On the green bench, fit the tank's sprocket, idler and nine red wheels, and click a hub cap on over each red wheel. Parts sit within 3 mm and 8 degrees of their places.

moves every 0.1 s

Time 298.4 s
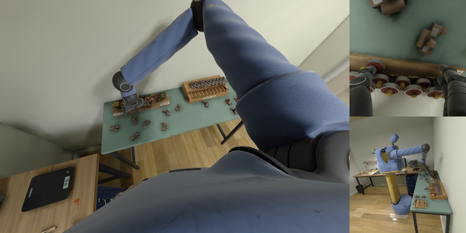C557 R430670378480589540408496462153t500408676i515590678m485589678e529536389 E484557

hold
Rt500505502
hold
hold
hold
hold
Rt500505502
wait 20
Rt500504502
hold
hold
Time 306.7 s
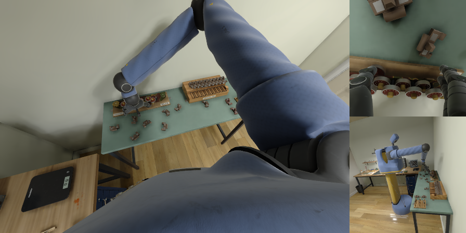C557 R431669376479589540408496461153t500410677i515590678m485589678e529536389 E484557

Rt500501500
hold
hold
hold
Rt500501501
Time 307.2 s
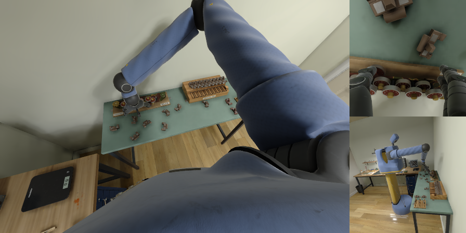C557 R431670376479590539408496462153t500410677i515590678m485589678e529536389 E484557

hold
hold
R501500498t500501500
R502500497t500501500
R503500496t500500499
R504500496
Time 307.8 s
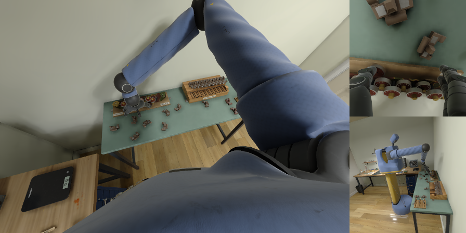C557 R432669375479590539408495461153t500410676i515590678m485589678e530536389 E484557

R504500496
Rt500500501
R501498498t500500501
R500496499
R498495501
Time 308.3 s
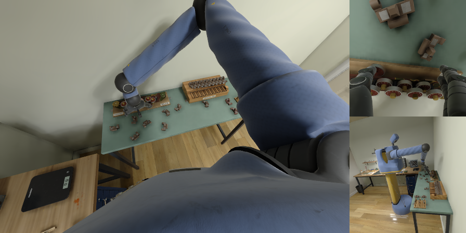C557 R433669374479590539408495462153t500409677i515590678m485589678e531535389 E484557

R496495503
R494497506
R493499508
R494501506
R496502502
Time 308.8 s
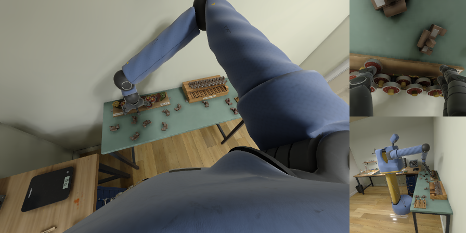C557 R431669378479590539408495462153t500409677i515590678m485589678e531536389 E484557

R498502500
R499503499
hold
hold
hold
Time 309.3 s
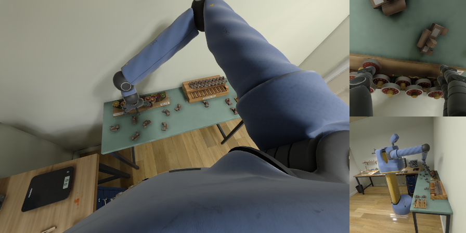C557 R430669378480590540408496462153t500407676i515590678m485589678e530536389 E484557

Rt500503501
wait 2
Rt500504501
hold
R499501497
R500501495t500505502e505501501
R502501493
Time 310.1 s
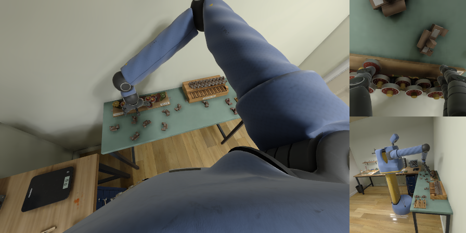C557 R430670378480590540408496462153t500407676i515590678m485589678e529536389 E484557

R504501493
R507501494t500504502
R508501495t500504502
R509501496
R507502497
